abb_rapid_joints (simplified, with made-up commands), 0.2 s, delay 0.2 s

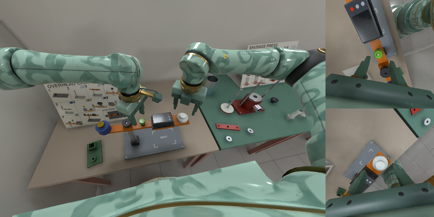R joints 90 43 -88 123 -128 111 79, 364 -156 264, -1 0 -100, -57 -82 0, 68. L joints 100 20 -99 112 124 -99 -3, 362 39 260, 0 2 -100, -82 58 1, 48. Torso joints 444. Base. Camera 108 -15 627, 60 -11 -79, -19 -98 0
T_ROB_R: MoveAbsJ [90.2,43.1,-87.9,123.4,-127.6,111.4,79.0], v10, fine, tool0;
T_ROB_R: g_MoveTo 68.3;
T_ROB_L: MoveAbsJ [99.7,20.1,-98.8,112.2,123.9,-99.1,-3.4], v10, fine, tool0;
T_ROB_L: g_MoveTo 48.3;
Set_torso [443.6];
Set_base [0.0,0.0,0.0];

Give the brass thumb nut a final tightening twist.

T_ROB_L: MoveAbsJ [107.4,32.7,-104.1,120.1,125.9,-94.5,21.1], v300, fine, tool0;
